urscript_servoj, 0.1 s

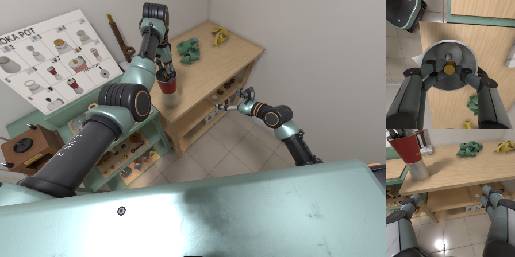R joints -13 33 123 48 -43 74, 523 -231 916, 78 44 -45, 49 -87 -1, 118, tips 0 -68 145, 12 67 146, -12 67 146. L joints 67 -19 37 -10 -105 -128, 666 52 965, 2 4 -100, 80 60 4, 13, tips 0 16 144, 12 -16 146, -12 -13 145. Torso joints 687. Base. Camera 117 -10 1429, 46 -6 -88, -13 -99 0
servoj([-0.2323, 0.5777, 2.1491, 0.8443, -0.7506, 1.2898]) # right
rq_move(16) # right
set_thumb([0.000, -0.068, 0.145]) # right
set_index([0.012, 0.067, 0.146]) # right
set_middle([-0.012, 0.067, 0.146]) # right
servoj([1.1691, -0.3358, 0.6515, -0.1801, -1.8319, -2.2363]) # left
rq_move(228) # left
set_thumb([0.000, 0.016, 0.144]) # left
set_index([0.012, -0.016, 0.146]) # left
set_middle([-0.012, -0.013, 0.145]) # left
set_torso([0.687])
set_base([0.000, 0.000, 0.0000])

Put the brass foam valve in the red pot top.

servoj([-0.2301, 0.5753, 2.1470, 0.8448, -0.7527, 1.2875]) # right
set_thumb([0.000, -0.069, 0.145]) # right
set_index([0.012, 0.067, 0.147]) # right
servoj([1.1632, -0.3336, 0.6329, -0.1790, -1.8080, -2.2336]) # left
rq_move(254) # left
set_thumb([0.000, -0.008, 0.132]) # left
set_index([0.012, 0.007, 0.135]) # left
set_middle([-0.012, 0.005, 0.137]) # left
set_base([0.000, 0.000, -0.0003])
